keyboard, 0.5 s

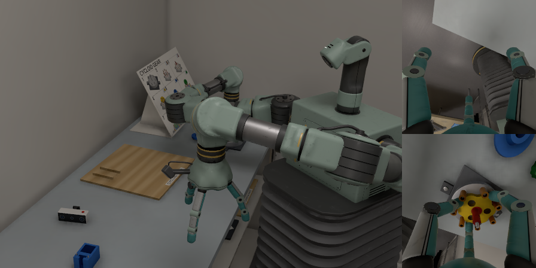R 136 799 1719, 0 100 0, 32 0 95, 63, tips 0 -21 146, 42 25 146, -43 25 146. L 35 611 881, 0 100 0, -56 0 83, 142, tips 0 82 147, 71 -41 147, -71 -41 147. Base. Camera 842, 1 42 91, 100 -3 0

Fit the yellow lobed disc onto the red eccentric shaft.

R> f1 w1 z11 thumb 0 -8 1 index 19 8 2 middle -20 7 2
